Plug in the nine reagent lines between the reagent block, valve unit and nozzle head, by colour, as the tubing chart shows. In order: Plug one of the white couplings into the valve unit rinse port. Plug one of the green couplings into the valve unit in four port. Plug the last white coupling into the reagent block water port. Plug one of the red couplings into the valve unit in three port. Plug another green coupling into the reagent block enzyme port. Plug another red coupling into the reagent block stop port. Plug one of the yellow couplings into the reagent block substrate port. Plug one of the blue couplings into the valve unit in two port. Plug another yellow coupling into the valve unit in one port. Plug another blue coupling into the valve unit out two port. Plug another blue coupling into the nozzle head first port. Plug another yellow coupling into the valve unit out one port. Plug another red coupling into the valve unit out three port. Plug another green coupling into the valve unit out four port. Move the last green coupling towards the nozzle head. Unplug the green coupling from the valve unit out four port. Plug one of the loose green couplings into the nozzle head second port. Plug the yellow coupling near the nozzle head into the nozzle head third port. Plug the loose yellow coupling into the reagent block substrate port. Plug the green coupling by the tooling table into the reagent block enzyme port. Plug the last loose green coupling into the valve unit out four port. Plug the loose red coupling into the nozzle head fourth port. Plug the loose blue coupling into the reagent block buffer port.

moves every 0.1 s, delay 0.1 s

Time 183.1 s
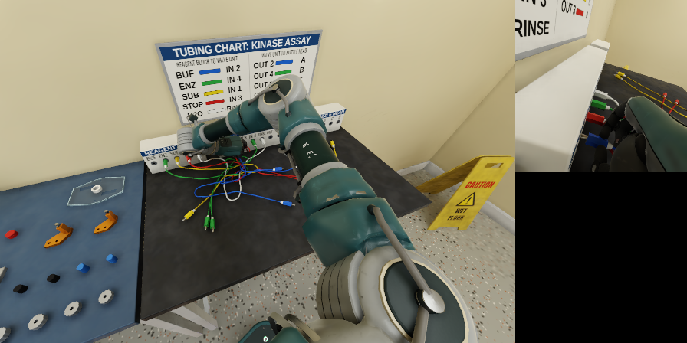C546 R482622396515589543594474521001t516535606i519558607m506545563r490543555l478542550e517548342 E459546

R497497504497503499500
R495497505497504499500
R495498507498504500500
R495499508499504500500
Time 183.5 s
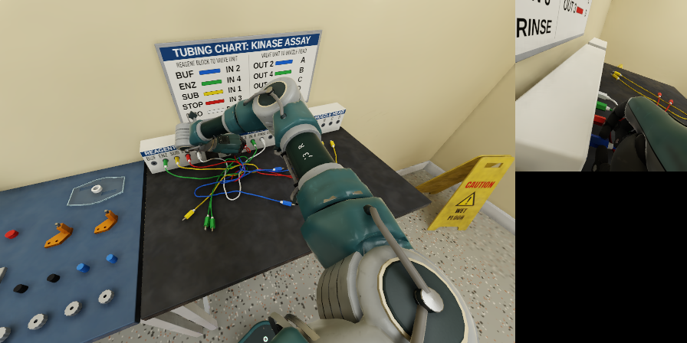C546 R481622397518591538595474517001t515536606i519558608m506545563r490543555l478542550e513550342 E459546

R495499509500503500500
R494499509501502500500
R495499507501502500500
hold
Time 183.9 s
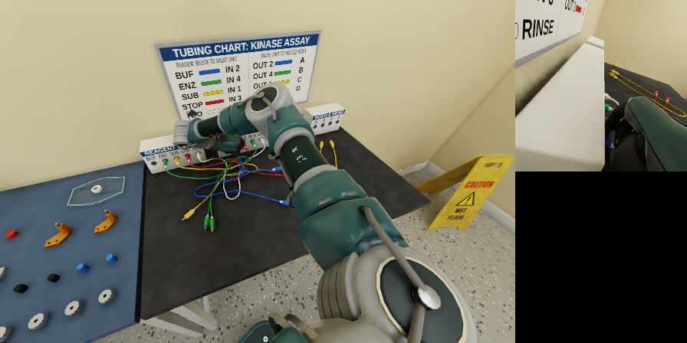C546 R480622399520591537596474512000t513537605i519558607m506545563r490543555l478542550e510552342 E459546

R495498505
hold
R495498504
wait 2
R496498501t504510495i502489494
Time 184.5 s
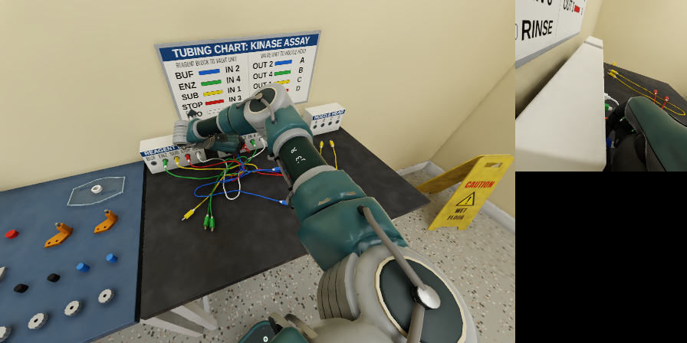C546 R479622399520590537596474512000t512538605i519558608m506545563r490543555l478542550e509552342 E459546

R497498499t500499500i500499500
R497498499i499500500
Rt500498500i500500499
Rt500497501i500500499
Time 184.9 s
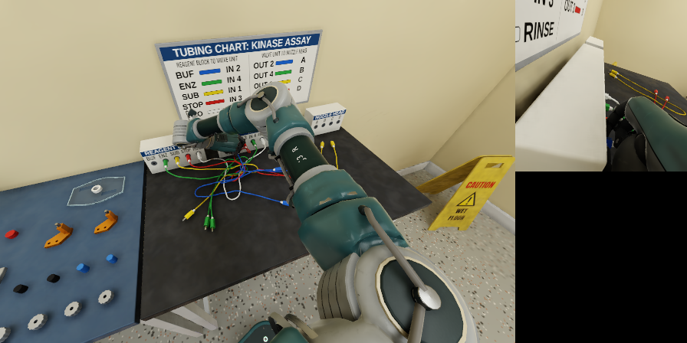C546 R480622399520590538596474512002t512537605i518562609m506545563r490543555l478542550e510551341 E459546

Rt500496501i501500499
R499498497t502495501i500502499m500499504r500499504l501498502
R499497496t504496501m500498507l501498505
R499492493i500501498m500498507r500498507l500499504
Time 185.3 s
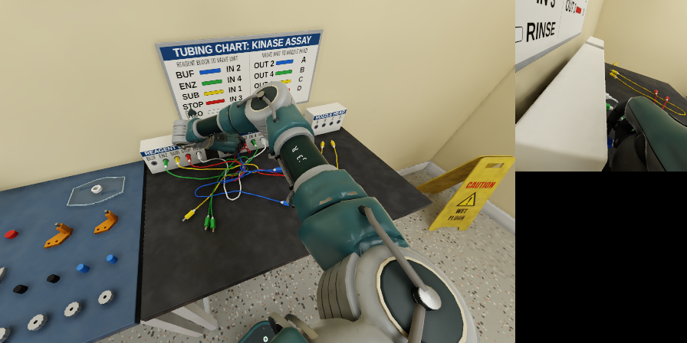C546 R479621398520590538596474512008t514531606i518565608m506544566r490542558l479540553e510551341 E459546

R498486489500499500500t503498501i500500499m500500506r500499504l500499506
R498479481500495501500t502499500m500500505l500499504
R497476473499488502500r500500502l500499504
R494480469498476503500m500500502r500499503
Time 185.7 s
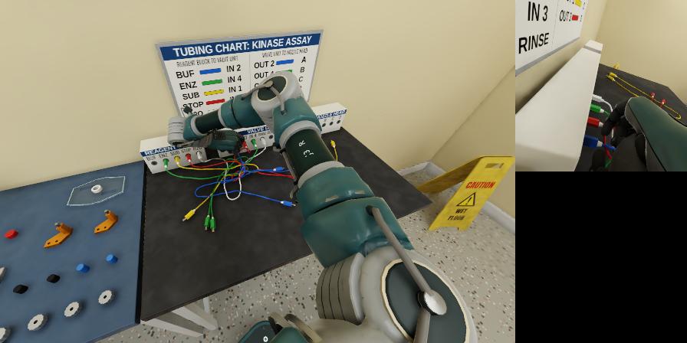C546 R478614391515591539595475521009t517530606i518565607m506543573r490541563l478539558e517543341 E459546

R490486468498465504500r500500502
R488491467497459504500r500500502
R488494467495457504500
R487497467494457504500e553505498
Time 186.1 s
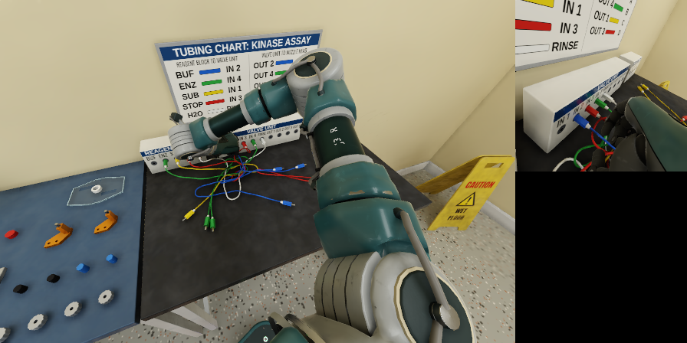C546 R472610378488593535570482570009t517530606i518565607m506543574r490540566l478539560e535536341 E459546

R487499468494457503500e555517497
R487501469495457502500
R487503469495457502500
R486506468494457500500e541515490
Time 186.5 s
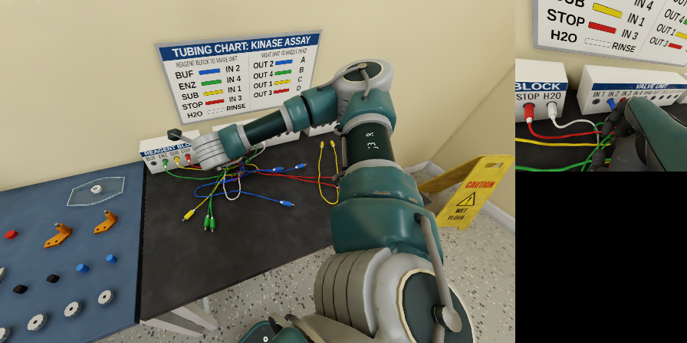C546 R466611364469594513515491598009t517530606i518565607m506543574r490540566l478539560e555541339 E459546

R486509468494457499500e534517491
R486512469494457499500
R486514470494457498500e516510495
R487517471495459497500
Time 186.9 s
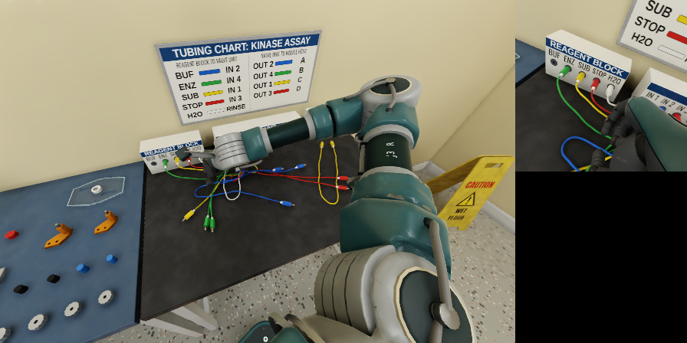C546 R460615350473595486453500588009t517530606i518565607m506543574r490540566l478539560e564546337 E459546

R488517474496464497500
R490513480497472498500e492501504
R493509486498480499500e493504504
R496505493499490499500e497505502
